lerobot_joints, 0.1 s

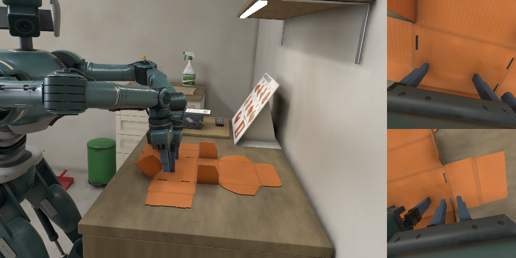R joints 100 31 -104 96 -91 76 -115, 506 -113 53, 17 0 -99, 0 -100 0, 25. L joints 94 11 -103 75 -84 79 -115, 511 15 15, 2 0 -100, 2 -100 0, 106. Torso joints 366. Base. Camera 640 -1056 449, -6 96 -28, 100 8 5
{"right_j1.pos": 100.0, "right_j2.pos": 30.6, "right_j3.pos": -104.0, "right_j4.pos": 95.9, "right_j5.pos": -90.9, "right_j6.pos": 76.3, "right_j7.pos": -114.6, "right_grip.pos": 23, "left_j1.pos": 93.8, "left_j2.pos": 11.1, "left_j3.pos": -103.1, "left_j4.pos": 75.4, "left_j5.pos": -84.0, "left_j6.pos": 78.6, "left_j7.pos": -115.4, "left_grip.pos": 96, "t1.pos": 366.3, "forward.pos": 0.0, "left.pos": 0.0, "turn_left.pos": 0.0}

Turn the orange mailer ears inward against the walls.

{"right_j1.pos": 99.9, "right_j2.pos": 30.3, "right_j3.pos": -103.9, "right_j4.pos": 95.4, "right_j5.pos": -90.8, "right_j6.pos": 76.3, "right_j7.pos": -115.0, "right_grip.pos": 23, "left_j1.pos": 92.8, "left_j2.pos": 10.9, "left_j3.pos": -103.9, "left_j4.pos": 75.3, "left_j5.pos": -84.4, "left_j6.pos": 78.2, "left_j7.pos": -116.4, "left_grip.pos": 97, "t1.pos": 365.5, "forward.pos": 0.0, "left.pos": 0.1, "turn_left.pos": 0.0}
